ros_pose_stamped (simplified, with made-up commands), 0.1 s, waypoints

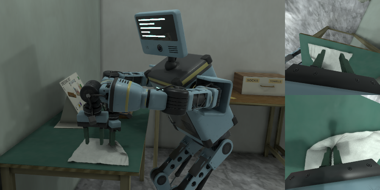R 503 72 807, 0 -1 -100, -1 100 -1, 8. L 640 257 908, -8 -12 -99, 87 -49 -1, 46. Base. Camera 897 1194 1316, -43 -88 -22, -90 43 3
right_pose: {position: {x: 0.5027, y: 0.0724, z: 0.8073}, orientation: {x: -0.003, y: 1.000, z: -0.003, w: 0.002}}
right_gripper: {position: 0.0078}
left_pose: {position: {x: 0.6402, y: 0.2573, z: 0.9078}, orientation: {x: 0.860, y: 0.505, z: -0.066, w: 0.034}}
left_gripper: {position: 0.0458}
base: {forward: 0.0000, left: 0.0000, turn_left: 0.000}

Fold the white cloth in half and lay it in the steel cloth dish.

right_pose: {position: {x: 0.4585, y: 0.0665, z: 0.8274}, orientation: {x: -0.063, y: 0.993, z: 0.005, w: 0.101}}
right_gripper: {position: 0.0046}
left_pose: {position: {x: 0.6396, y: 0.2572, z: 0.9084}, orientation: {x: 0.860, y: 0.505, z: -0.066, w: 0.034}}
